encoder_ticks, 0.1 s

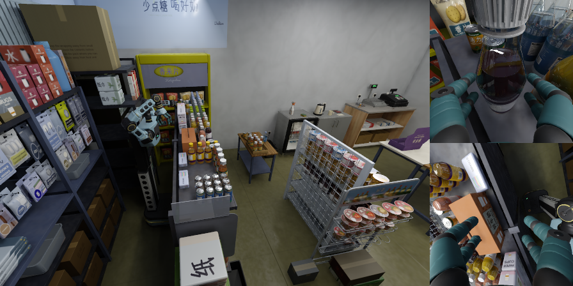R joints 21 142 28 96 -34 112 42, 281 -295 291, 21 -7 -97, -93 28 -22, 74, tips 18 -45 131, 19 45 131, -19 45 131, -19 -45 131. L joints 60 134 -60 117 -120 53 -23, 313 701 88, 43 73 -53, 86 -51 0, 82, tips 19 49 131, 19 -49 131, -19 -49 131, -19 49 131. Torso joints 931. Base. Camera 614 -1762 926, 6 86 -50, 100 -7 0
2290,3659,2366,3140,1666,3317,2530,74,18,-45,131,19,45,131,-19,45,131,-19,-45,131,2730,3578,1365,3383,685,2653,1784,82,19,49,131,19,-49,131,-19,-49,131,-19,49,131,931,0,0,2048

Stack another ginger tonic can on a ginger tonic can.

2290,3659,2366,3140,1665,3317,2530,74,18,-45,131,19,46,131,-19,45,131,-19,-46,131,2726,3584,1405,3374,725,2673,1753,82,19,49,131,19,-49,131,-19,-50,131,-19,49,131,931,0,0,2048
